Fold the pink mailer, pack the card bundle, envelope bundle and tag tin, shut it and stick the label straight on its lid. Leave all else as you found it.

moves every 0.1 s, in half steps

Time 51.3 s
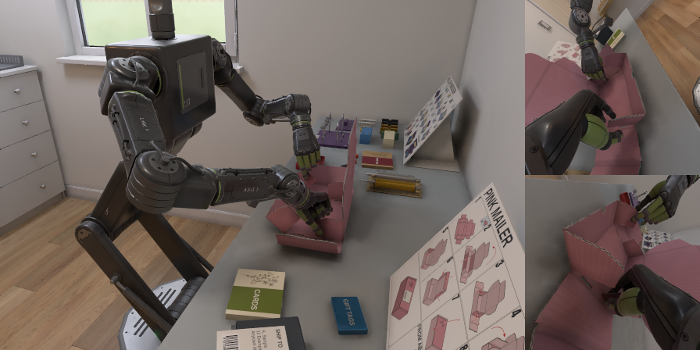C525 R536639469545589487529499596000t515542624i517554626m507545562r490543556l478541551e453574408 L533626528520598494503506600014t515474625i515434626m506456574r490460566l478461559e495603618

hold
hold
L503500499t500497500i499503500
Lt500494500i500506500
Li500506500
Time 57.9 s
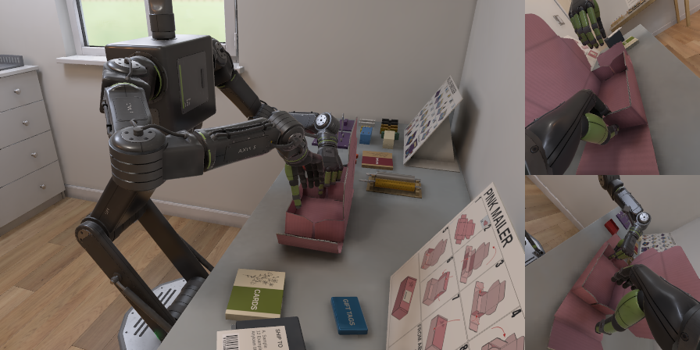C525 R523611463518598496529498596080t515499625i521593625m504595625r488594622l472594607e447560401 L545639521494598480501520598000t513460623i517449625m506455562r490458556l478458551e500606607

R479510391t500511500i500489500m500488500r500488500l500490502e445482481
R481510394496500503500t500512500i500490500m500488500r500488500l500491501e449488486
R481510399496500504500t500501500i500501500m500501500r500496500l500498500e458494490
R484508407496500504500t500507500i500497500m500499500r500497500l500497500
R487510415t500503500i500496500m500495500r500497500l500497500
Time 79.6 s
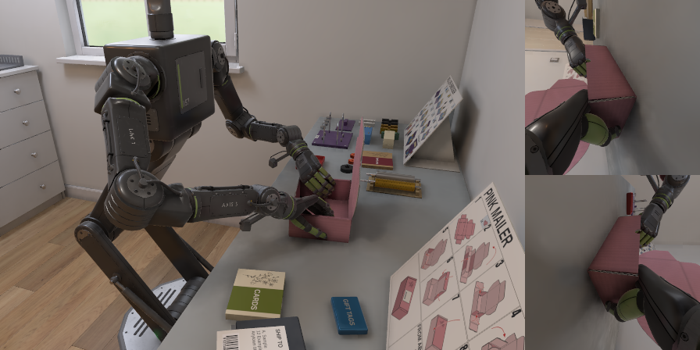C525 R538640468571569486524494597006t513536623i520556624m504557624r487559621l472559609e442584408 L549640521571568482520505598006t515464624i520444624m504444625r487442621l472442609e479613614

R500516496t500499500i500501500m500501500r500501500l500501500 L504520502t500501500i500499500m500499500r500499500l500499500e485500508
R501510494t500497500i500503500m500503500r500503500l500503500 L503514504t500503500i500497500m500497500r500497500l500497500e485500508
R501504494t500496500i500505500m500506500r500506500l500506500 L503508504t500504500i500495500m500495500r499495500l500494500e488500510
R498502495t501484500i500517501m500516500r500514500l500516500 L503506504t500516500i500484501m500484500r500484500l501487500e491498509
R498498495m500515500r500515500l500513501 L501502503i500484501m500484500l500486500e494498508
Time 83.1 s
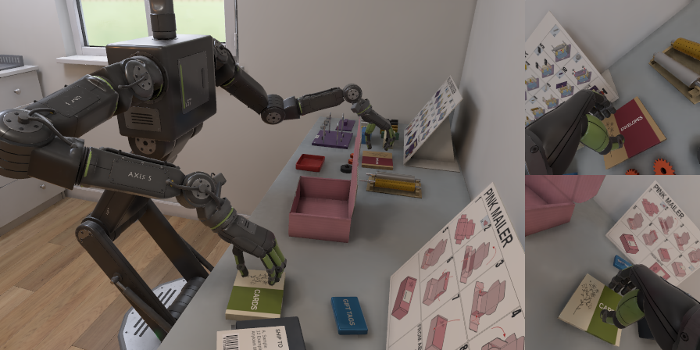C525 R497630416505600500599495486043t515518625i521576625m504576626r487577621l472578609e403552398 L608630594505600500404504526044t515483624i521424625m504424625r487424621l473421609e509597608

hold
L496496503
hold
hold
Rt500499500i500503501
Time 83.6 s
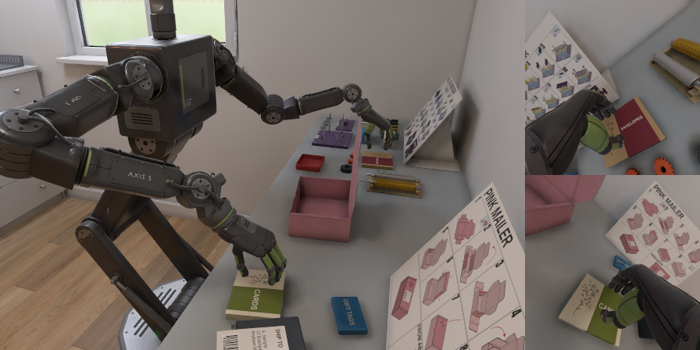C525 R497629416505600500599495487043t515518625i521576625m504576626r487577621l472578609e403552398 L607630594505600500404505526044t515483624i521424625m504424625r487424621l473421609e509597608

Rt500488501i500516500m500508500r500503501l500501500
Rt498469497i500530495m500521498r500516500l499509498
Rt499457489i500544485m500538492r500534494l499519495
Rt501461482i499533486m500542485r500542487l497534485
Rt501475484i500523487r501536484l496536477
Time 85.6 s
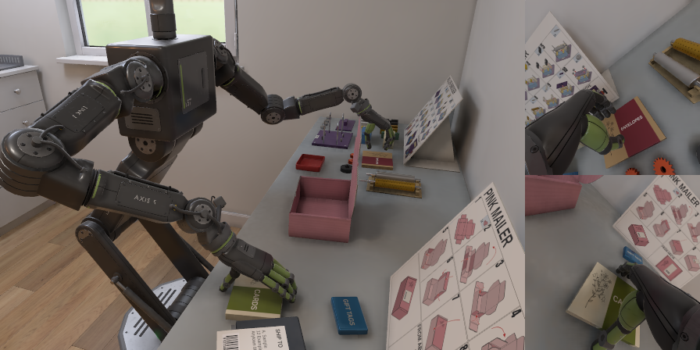C525 R496643416505600500599495486096t515473615i521617616m504620616r488621612l472617592e405560399 L607630594505600500404505526044t515483624i521424625m504424625r487424621l473421609e509597608

Rt500499499i500502499m500501500
R496496500t500498499
hold
R497496501
hold
hold
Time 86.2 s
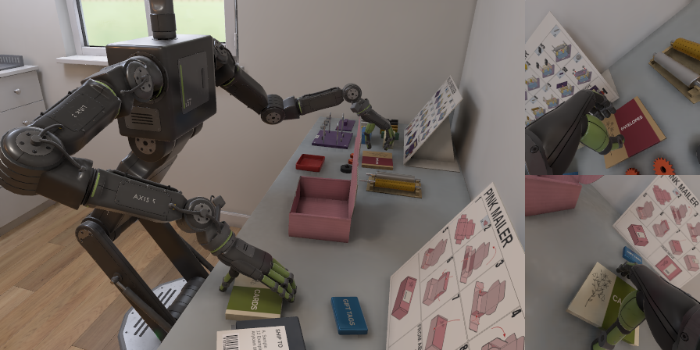C525 R496643416505600500599495486096t515473615i521620615m504621616r488621612l472617592e405560399 L607630594505600500404505526044t515483624i521424625m504424625r487424621l473421609e509597608

Rt500502501i500497502m500495503r500497503l500497503
Rt500512507i500490507m500488508r500489508l500490508
Ri500490507m500488508r500489508l500489509
Ri500489507m500488506r500487506l500489508
Rt500506503i500489505m500488502r500487503l501491506
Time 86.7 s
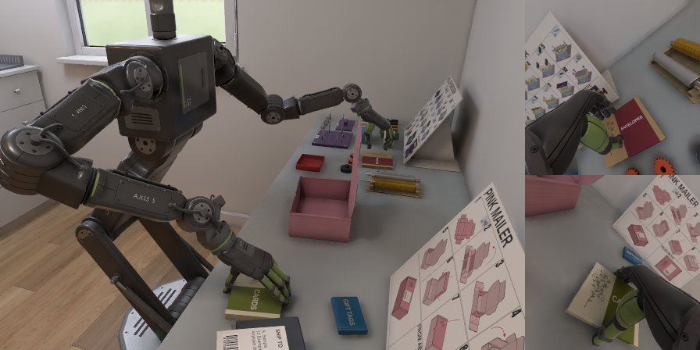C525 R496643416505600500599495486096t515482621i521609623m504607625r488607621l472605602e405560399 L607630594505600500404505526044t515483624i521424625m504424625r487424621l473421609e509597608

Rt500509504i500488504m500500499r500489501l501496503
Rt500508503i500499501m500501500r500499501l500498501
Rt500518505i500498501m500500501r500498501
Rt500526506i500493502m500495502r500497501
Rt500527505i500488503m500494501r500497501
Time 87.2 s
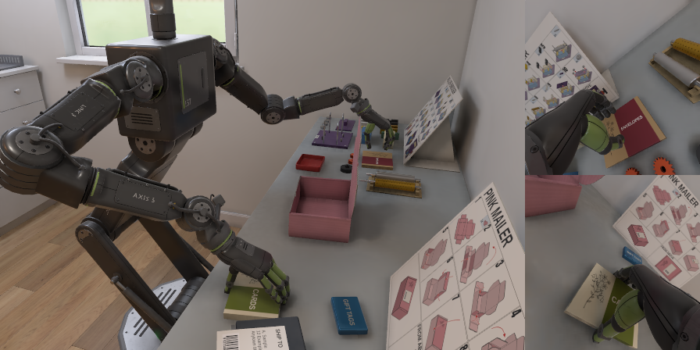C525 R496642416505600500599495486096t515485622i521607624m504606625r488605621l472599605e405559399 L607630594505600500404505526044t515483624i521424625m504424625r487424621l473421609e509597608

Rt500525505i500487504m500493501r500496501
Rr500495501
hold
Rm500494501
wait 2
R498494499
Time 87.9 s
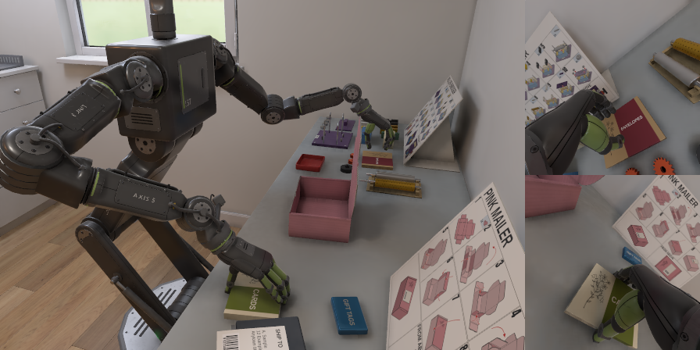C525 R496642416505600500599495486096t515485622i521607624m504605626r487605621l472599605e405559399 L607630594505600500404505526044t515483624i521424625m504424625r487424621l473421609e509597608

R498484499
R500468500
R499446502 L497498501
R499408502
R501378507500502500500t499524505r501495501
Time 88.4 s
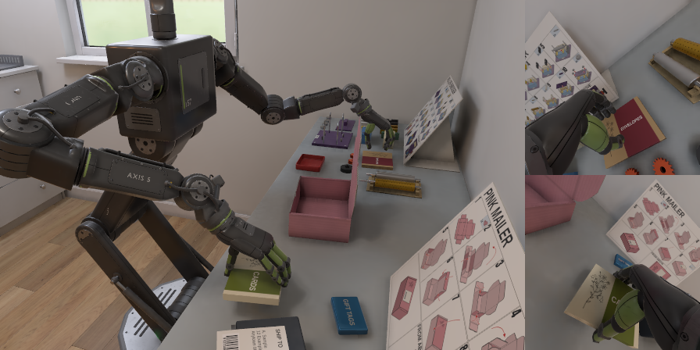C525 R496627416506600500599495486096t515485622i521607624m504605626r487605621l472599605e403552398 L607630594505600500404505526044t515483624i521424625m504424625r487424621l473421609e509597608

R515382537
R534406571
R551448599
R558482616500502500500e599624503
R562498623e625626518
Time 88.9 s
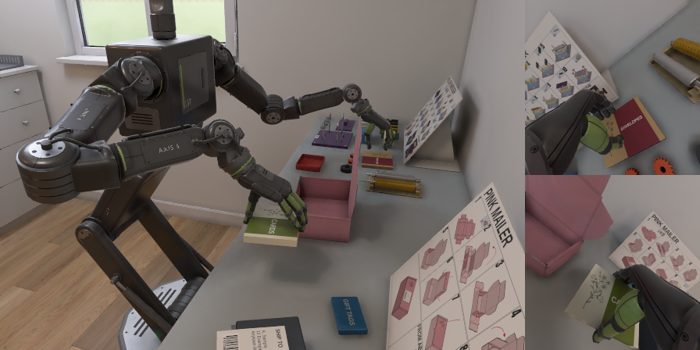C525 R508611439505600500599495485096t515485622i521607624m504605626r488605621l472600605e413563398 L607630594505600500404504526044t515483624i521424625m504424625r487424621l473421609e509597608

R563498625
R560498626500502500500
R561496624
R561498624
R561498624e627540590
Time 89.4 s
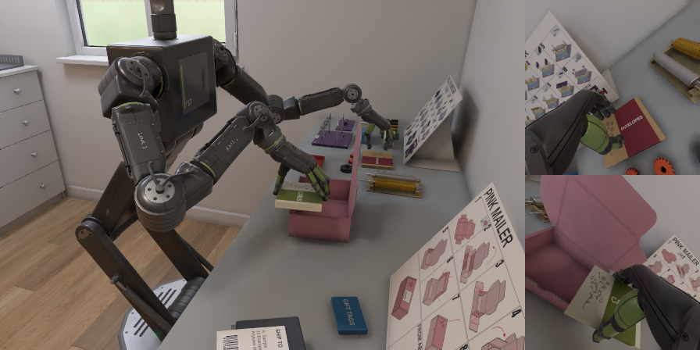C525 R524611472505600500599495484096t515485622i521606624m504605626r488605621l472600605e451588415 L607630594505600500404505526044t515483624i521424625m504424625r487424621l473421609e509598609

R559498623e617524597
R556502620501502498500e600516599
R546530601e564520586
R534552575
R517542538
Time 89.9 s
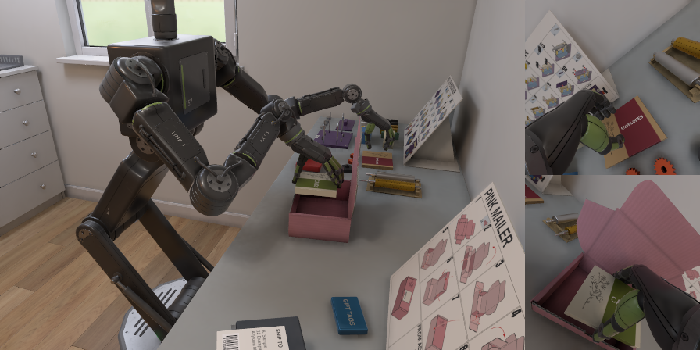C525 R537618499505600499598495483096t515485622i521606624m504605626r488605621l472600605e473594438 L607630595505600500404505526044t515483624i521424625m504424625r487424621l473421609e509598609

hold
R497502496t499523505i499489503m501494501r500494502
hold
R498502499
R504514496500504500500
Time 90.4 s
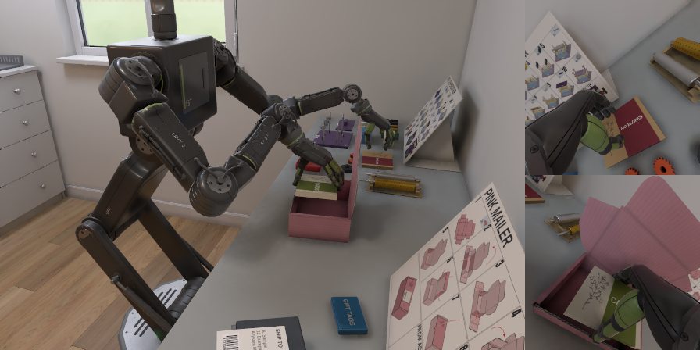C525 R538620499506600500598494483096t515484622i521605624m504605626r488605622l472600605e473595439 L607630594505600500404504526044t515483624i521424625m504424625r487424621l473421609e509598609

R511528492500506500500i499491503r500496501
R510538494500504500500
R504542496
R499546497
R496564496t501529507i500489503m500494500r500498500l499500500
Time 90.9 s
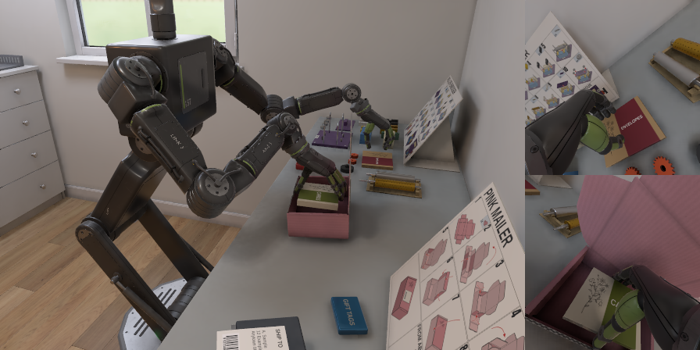C525 R540627498503600501598497480096t513476618i520598626m505601627r488602623l472600605e471597440 L607630595505600500404505526044t515483624i521424625m504424625r487424621l473421609e509598608

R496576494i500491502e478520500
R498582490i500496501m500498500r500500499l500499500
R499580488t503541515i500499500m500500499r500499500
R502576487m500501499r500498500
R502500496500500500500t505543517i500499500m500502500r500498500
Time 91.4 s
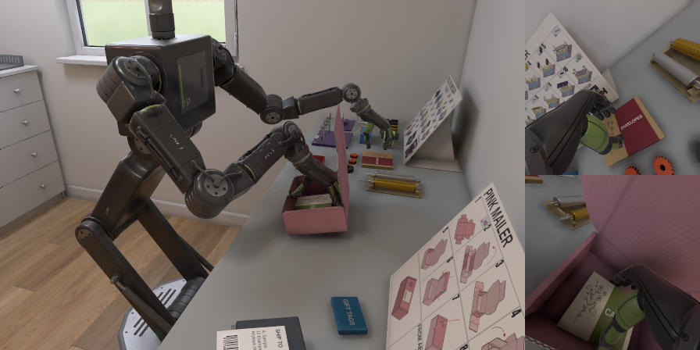C525 R540633499497600502598504481096t509469612i520591628m504594626r488600622l473595607e471598441 L607630595505600500404505526044t515483624i521424625m504424625r487424621l473421609e509597608

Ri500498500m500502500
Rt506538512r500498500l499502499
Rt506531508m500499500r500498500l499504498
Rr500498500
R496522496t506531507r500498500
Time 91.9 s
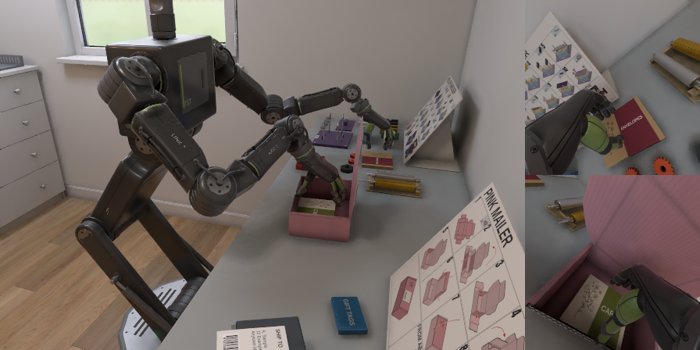C525 R540630499495600504598506482092t509485621i520589628m504595626r488597622l473595607e472597442 L607630594505600500404505526044t515483624i521424625m504424625r487424621l473421609e509598608

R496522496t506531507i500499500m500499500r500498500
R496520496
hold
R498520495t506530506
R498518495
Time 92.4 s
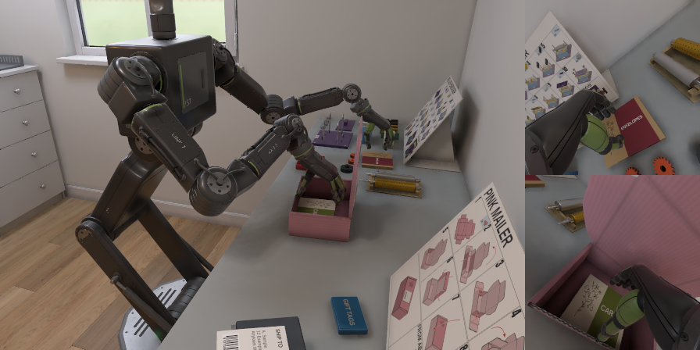C525 R540629499495600503598505482089t509487622i520588628m504594626r488596622l473596607e473597442 L607630595505600500404505526044t515483624i521424625m504424625r487424621l473421609e509598608

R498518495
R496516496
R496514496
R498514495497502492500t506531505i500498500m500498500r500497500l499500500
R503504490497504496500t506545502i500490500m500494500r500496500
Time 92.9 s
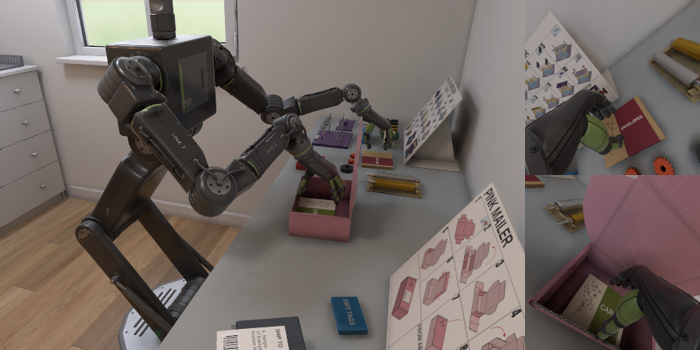C525 R540629499495600503598505481083t509491624i520586628m504593626r488594622l473594607e472597442 L607630594505600500404505526044t515483624i521424625m504424625r487424621l473421609e509598608

R504490487496506503500t507552499i500487499m500492499r500495500
R504486491497504505500t505539493i500488498m500493499r500494500l499500500
R499486497501502507500t501481499i501502498m500493500r500490500l500494502
R488502501502500510500t499467501i501514498m500502500r500499500l500497501
R481518502504500511500
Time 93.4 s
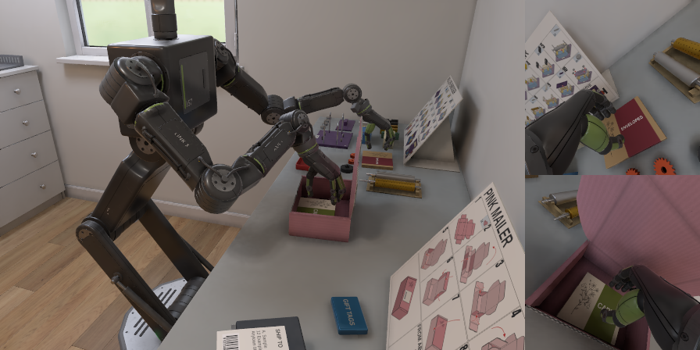C525 R539628498487599503597513479057t515513625i521584626m504585625r488586622l473587610e475596443 L607630594505600500404505526044t515483624i521424625m504424625r487424621l473421609e509598609

R479528501502500510500
R482530500502500505500e492506498
R486526502501500503500
R488520501
R493514501
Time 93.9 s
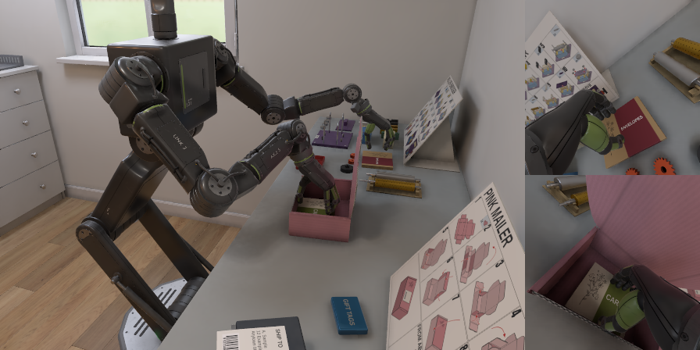C525 R536635498483598504596517479067t515506624i521588625m504588625r488589622l473588610e472598443 L607630594505600500404505526044t515483624i521424625m504424625r487424621l473421609e509598609

R496512498
R496512498t501499500m500501500
hold
Ri500501501
Rt501499501m500502501
Rt500496501i500505501m500506501r500503500l499505498
R496512498t500489500i500514500m500515500r500511500l500508497
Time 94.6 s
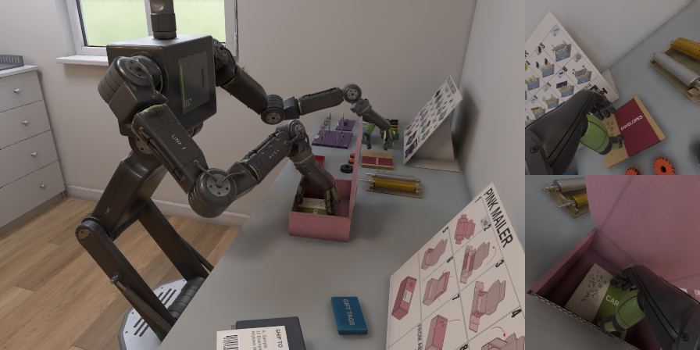C525 R536635498485599504596515479068t515504625i521587626m504588625r488590622l473588610e472598442 L607630594505600500404505526044t515483624i521424625m504424625r487424621l473421609e509597608

R499512497t500489500i500517499m500517500
R502512496t500488499i500520497m500516499l500507497
R503512495t500489498i500516496m500512499l499507497
R502510496t500489497i500503499
R502508496t500490497i500495501m500513500l499504498
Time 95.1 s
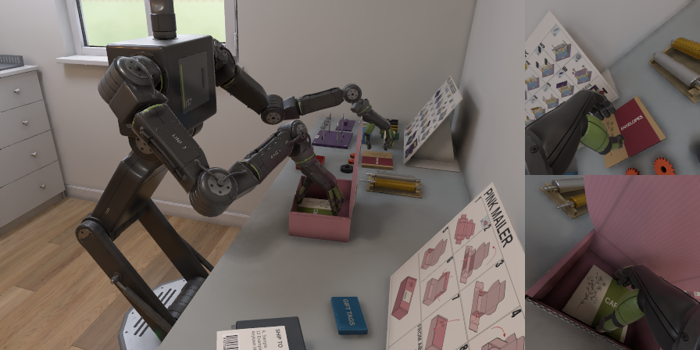C525 R538635498485599503597515479091t515496625i521607624m504597624r488600622l473598606e472598443 L607630594505600500404505526044t515483624i521424625m504424625r487424621l473421609e509597608

Ri500493502
Ri500495501m500512500
Rt500497499m500497500
Rt500501500i500498500m500491501
Rt500504501
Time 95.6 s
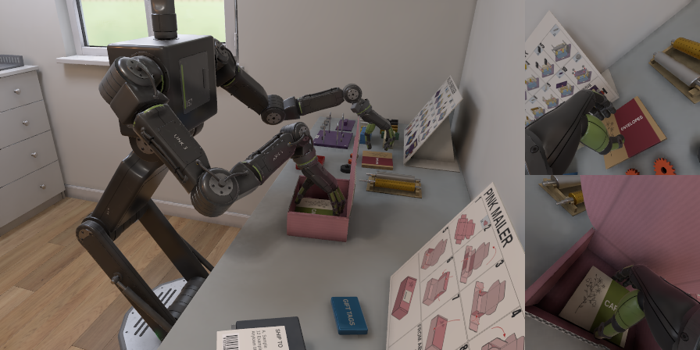C525 R538637498483598504596517479096t515489623i521600625m504604625r488600622l472599605e472598443 L607630594505600500404504526044t515483624i521424625m504424625r487424621l473421609e509598609

Rt500505501m500495500
Rt500504501i501498501m500498500
R496498498
Ri500499500
R496498498
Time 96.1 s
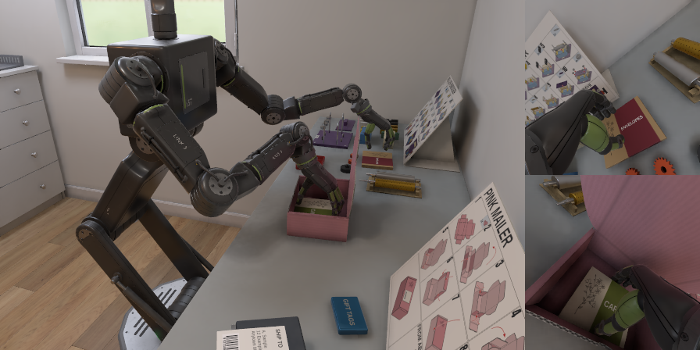C525 R538637498483598504596517479090t515494624i521599626m504599625r488600622l472599605e472598443 L607630594505600500404504526044t515483624i521424625m504424625r487424621l473421609e509598609

Ri499500500
hold
R499482497499498497500t500492498i500510498m500510499r500510498l500508495
R502450496498490490500t500483494i500521490m500517494r500520491l500515490
R498430495498478486500t501475487i500527483m500524486r500527484l498522483
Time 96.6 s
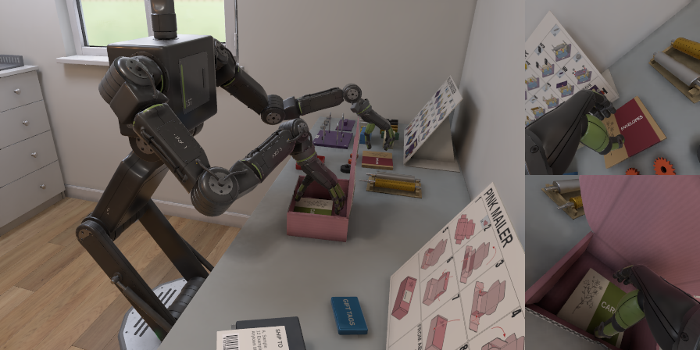C525 R538632497486599502597514482096t515487622i521609622m504609624r488610619l472607600e473597442 L607630594505600500404505526044t515483624i521424625m504424625r487424621l473421609e509598609

R486434497500460487500t502476484
R480450499502448487500t499485487i500511490m500512491r500511491
R479472501503444490500t499494493m500510493r500505496l499505494e482476451
R482488500502442492500t499499498m500506496e482478455
R484496501501442494500m500503498 L498498499
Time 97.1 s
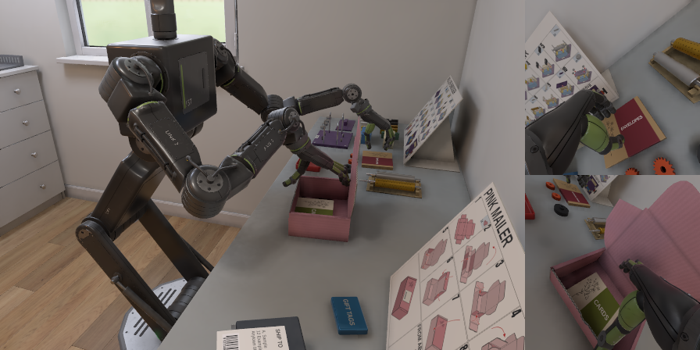C525 R535621497496600499596504527096t515463606i521629607m504631608r488631604l470625584e469591430 L607630594505600500404505526044t515483624i521424625m504424625r487424621l473421609e509598609

R486500502503442495500
R488502501504442496500
R490506497504444496500
R495510497504444496500
R498514499504442496500
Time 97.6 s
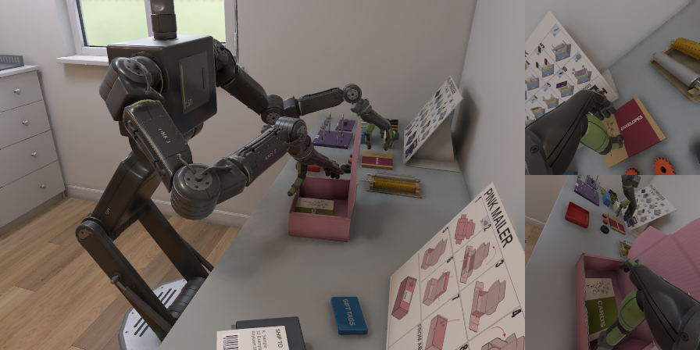C525 R532623498501600502569498573096t515464606i521629607m504631608r488631604l469625583e466587423 L607630594505600500404505526044t515483624i521424625m504424625r487424621l473421609e509598609

R499516497504442497500
R502518496504442497500
R502520496506442496500
R501514498506452496500
hold
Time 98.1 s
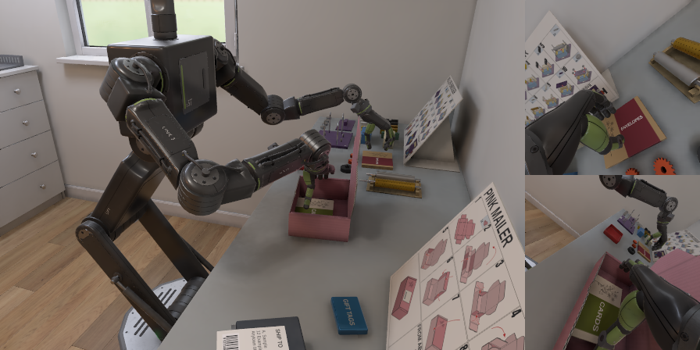C525 R533628497501600507524493597096t515464606i521629607m504631608r488631604l469625583e470586426 L607630594505600500404505526044t515483624i521424625m504424625r487424621l473421609e509598609

R498498499501494498500
R496498498
hold
R499510497496500500500
R503532495490498502500
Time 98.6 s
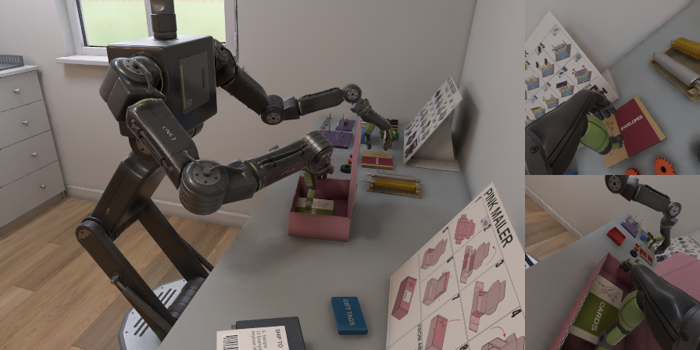C525 R533629497502600506521494598096t515464606i521629607m504631608r488631604l469625583e470586426 L607630594505600500404505526044t515483624i521424625m504424625r487424621l473421609e509598609

R503548495489496504500
R500554496492498503500
R498546499
R496538498
R496524498
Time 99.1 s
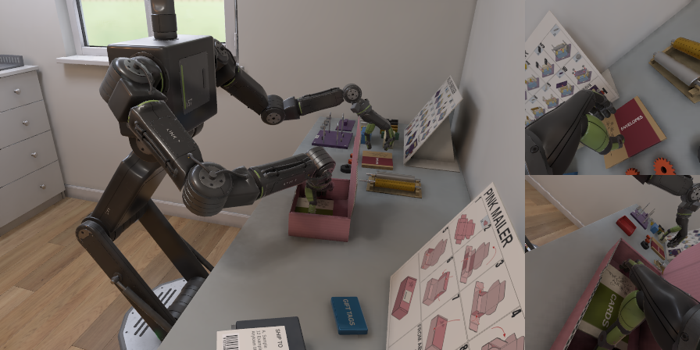C525 R534642496500600500519500598096t515464606i521629607m504631608r488631604l469625583e471589430 L607630594505600500404505526044t515483624i521424625m504424625r487424621l473421609e509598609

R498510499
hold
hold
Rt500503504i500496505m500495505r500495504l501496505
Rt500511509i500488510m500488510r500488510l503490511
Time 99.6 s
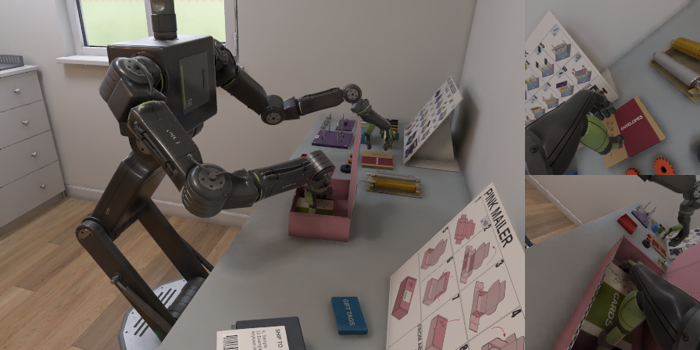C525 R534643496500600501520500598096t515466609i521628609m504628611r488628607l470623586e470590430 L607630594505600500404504526044t515483624i521424625m504424625r487424621l473421609e509598609

Rt500512509i500488510m500487510r500488510
Rt500508507i500498501m500493505r500494505l501495505
Rt500503502i500499500m500501497r500498501
Rt500505501i500497500r500497501
Rt500506501i500495502m500499498r500497501
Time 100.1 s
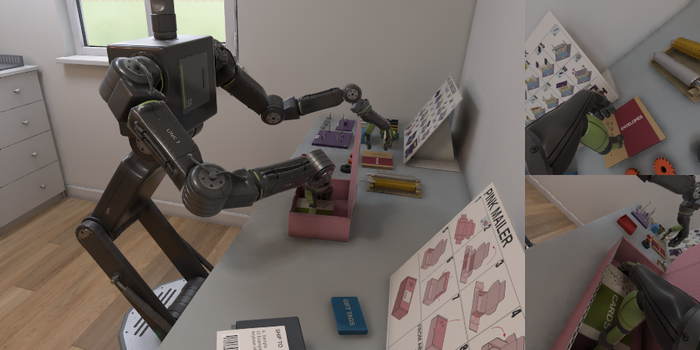C525 R534643497500600501519499598096t515468611i521624612m504624613r488623612l472616593e470590430 L607630594505600500404505526044t515483624i521424625m504424625r487424621l473421609e509598609

Rr500498501
Rt499508505i500495503m500497502r500499500l500499501
hold
hold
Ri500494503r500499500
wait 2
R499500497t500506504r501500500
R499496497
R506494496
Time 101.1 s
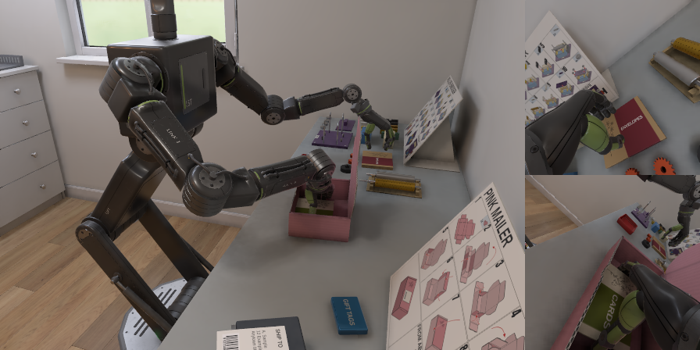C525 R534642496500600500520500598096t516471613i521624612m504624614r488625610l472615594e471590430 L607630594505600500404505526044t515483624i521424625m504424625r487424621l473421609e509598608

R516494495
R521494495t499506503i500493504m500495502r499498501l500499501
R519496494
R511496496
R503498499
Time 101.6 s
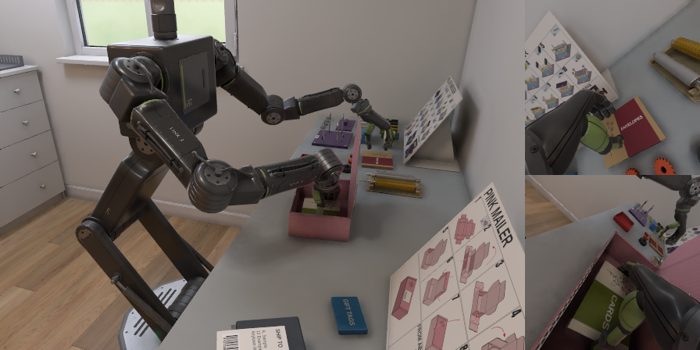C525 R539642495500600500520500598096t515472614i521623613m504623614r488624611l472614595e473589432 L607630594505600500404505526044t515483624i521424625m504424625r487424621l473421609e509598609

R498498499
Rr500498501
hold
hold
R498500499
hold
Rt498503502i499493504r500497502
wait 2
R502498501t499502501i500497502m500498501r500498501
R503494504t500501500i500500499m500501500r500500499
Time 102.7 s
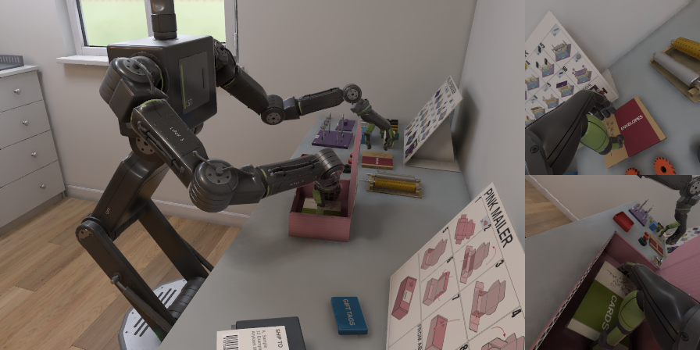C525 R540642496500600500520500598096t516471613i521623613m504623615r488623612l472614595e474589433 L607630594505600500404505526044t515483624i521424625m504424625r487424621l473421609e509598609

R501482503t500498499i500502498m500503498r500503498l500502498
R496464503t500496497i500504497m500504497r500504496l500504497
R493440501t500496497i500503498l499505495
R488420501t500498498m500501499r500502498l499506494e506466479
R483408503t499499499l498505494
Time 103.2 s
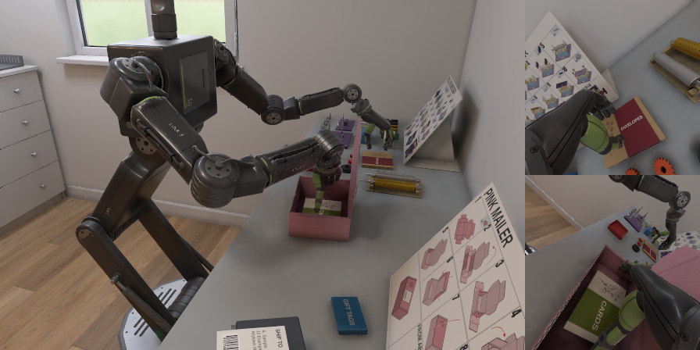C525 R538628496500600500520500598096t516467610i521627610m504627612r487627607l471620589e475584430 L607630594505600500404505526044t515483624i521424625m504424625r487424621l473421609e509598609

R481412502
R487444503
hold
R498498499
hold
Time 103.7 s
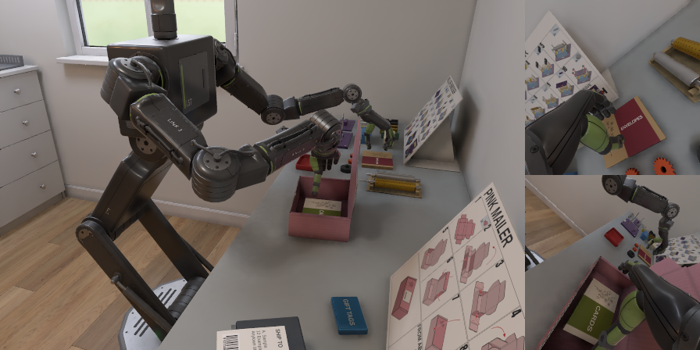C525 R537618497500600500519500598096t515467610i521627610m504627612r487627607l470622586e476579427 L607630594505600500404504526044t515483624i521424625m504424625r487424621l473421609e509598609

hold
Lt500506501i501491500m500496500r500499500
Lt499524500i501473496m500481499r500490500l499496499
Lt500541492i500459489m500465494r500476498l498484496
Lt500543483i500462486m500459488r500459489l498471490
Lt500530483i500474486m500466486r500460485l498463479
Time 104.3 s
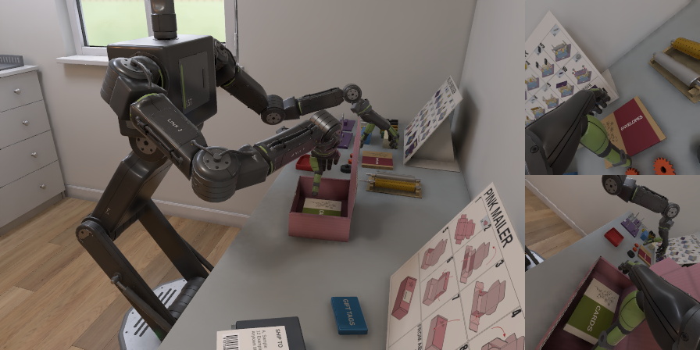C525 R537618497500600500519500598096t515467610i521627610m504627612r487627607l470622586e476579427 L607630594505600500404505526096t515522618i521384616m504390620r487398619l471404605e509598609

Lt499514489i500486491m500481490r501473487
Lt501505495m500491494r500486492l500487488
Lt501502497l500493492
L498488499t501497503i500505504m500505504r500504504l502502502
L498448499t500495505i500506505m500505505l501503503
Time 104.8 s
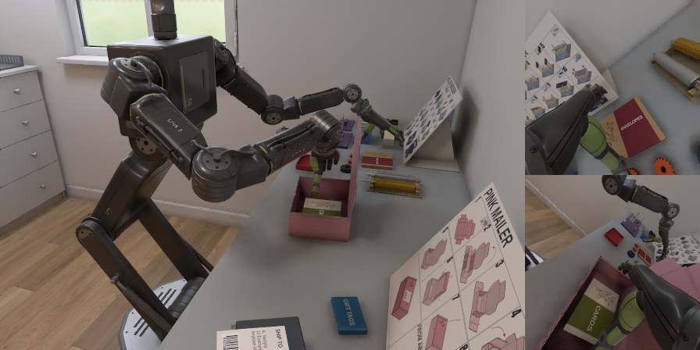C525 R537619497500600500520500598096t515467610i521627610m504627612r487627607l470622586e476579427 L607630594505600500404504526096t515536607i521371608m504372610r487370606l470377586e509597609

L496410498498500499500m500505504r500506505
L495426493t500496503i500504503m500503502r500503502l500501502
L494478490497500501500t500499500i500501500m500501500l500501501
L497544492t500497501i500502501m500502501
L497586496t500499501i500499500m500499500
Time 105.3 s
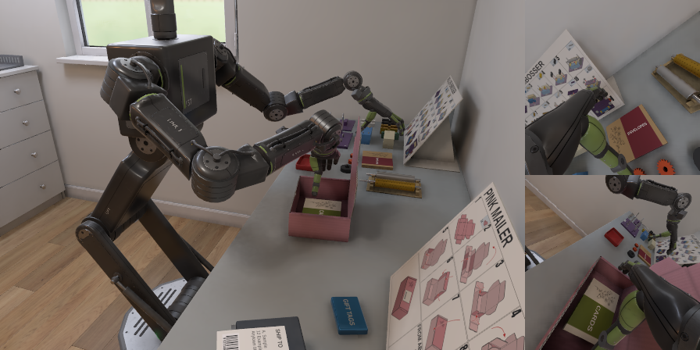C525 R536618497500600500520500598096t515467610i521627610m504627612r487627607l470622586e476579427 L607621593505600498404505526096t515530612i521377612m504377614r488377611l471381590e510595609

L496566498t500498501i500501501m500501500
L498522499t500494503i500504502m500502501
Lt500501499i500501500m501500500
L496496498t500498501i500502501m500501500
Lt500495503i500503502m500502501
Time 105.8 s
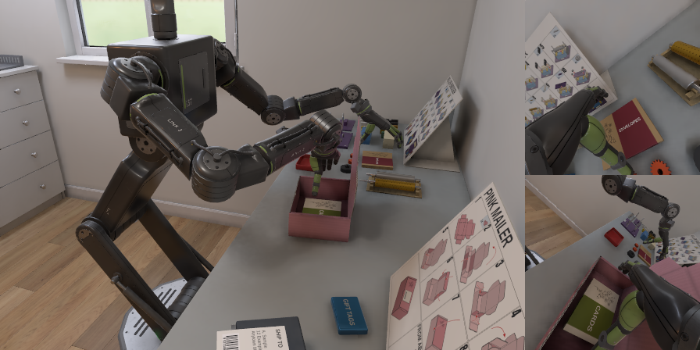C525 R537618497500600500519500598096t515467610i521627610m504627612r487627607l470622586e476579427 L607630593505600498404505526096t515527614i521379614m504378615r488377611l471381590e508598608

Lt500491505i500505503m500503501
L496496498
Lt500507496i500496498m500498499
L496496500l500500501
L496496500t500508496m500497500
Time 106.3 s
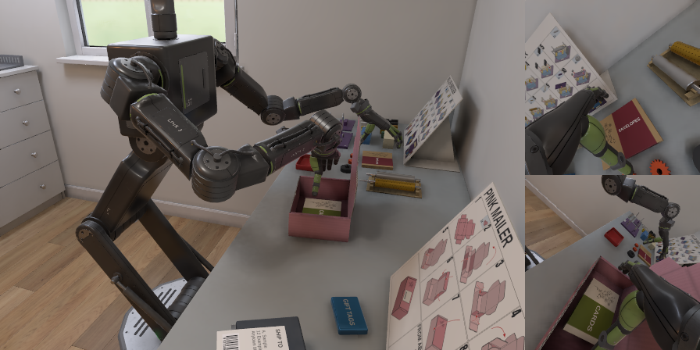C525 R537619497500600500520500598096t515467610i521627610m504627612r487627607l470622586e476579427 L607630593505600498404505526096t515526615i521380614m504379615r488377611l471381590e508598608

hold
hold
L497516496
L497536496
L497544496
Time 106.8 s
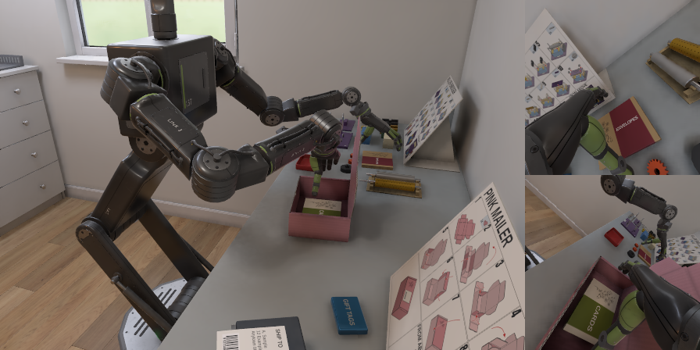C525 R537619497500600500519500598096t515467610i521627610m504627612r487627607l470622586e476579427 L607634593504600498404505526096t515529614i521379614m504377615r488377611l471381591e507599608

L497538496
L497536496
L496532498
L498520499
hold
